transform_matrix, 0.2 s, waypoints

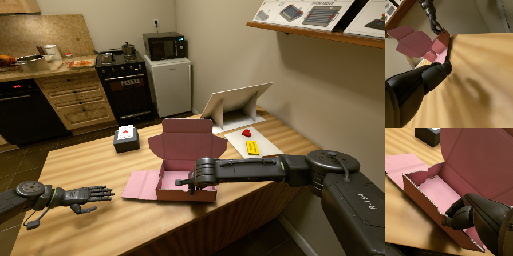R 445 -22 918, -26 13 -96, 96 6 -26, 0, tips 13 35 105, 17 46 106, 4 45 105, -11 42 102, -24 43 91. L 440 371 858, 7 -14 -99, -29 94 -16, 38, tips 46 -74 62, 22 -120 81, 4 -129 86, -15 -122 81, -33 -105 70. Base. Head -4 39. Camera 139 -4 1485, 77 -5 -63, -7 -100 0
right matrix: -0.022 0.965 -0.261 0.445 0.989 0.059 0.134 -0.022 0.145 -0.256 -0.956 0.918; gripper: 0.000; thumb: 0.013 0.035 0.105; index: 0.017 0.046 0.106; middle: 0.004 0.045 0.105; ring: -0.011 0.042 0.102; little: -0.024 0.043 0.091
left matrix: -0.955 -0.289 0.068 0.440 -0.296 0.944 -0.144 0.371 -0.023 -0.158 -0.987 0.858; gripper: 0.038; thumb: 0.046 -0.074 0.062; index: 0.022 -0.120 0.081; middle: 0.004 -0.129 0.086; ring: -0.015 -0.122 0.081; little: -0.033 -0.105 0.070
base: 0.000 0.000 0.000
head: -0.067 0.680

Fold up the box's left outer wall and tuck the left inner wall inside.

right matrix: -0.009 0.939 -0.345 0.452 0.989 0.060 0.139 -0.022 0.151 -0.339 -0.928 0.931; thumb: 0.016 0.059 0.094; index: 0.017 0.035 0.101; middle: 0.004 0.040 0.103; ring: -0.010 0.037 0.100
left matrix: -0.955 -0.290 0.070 0.440 -0.297 0.945 -0.137 0.375 -0.026 -0.152 -0.988 0.825; thumb: 0.045 -0.074 0.061; middle: 0.004 -0.128 0.086; ring: -0.014 -0.122 0.082; little: -0.032 -0.105 0.069
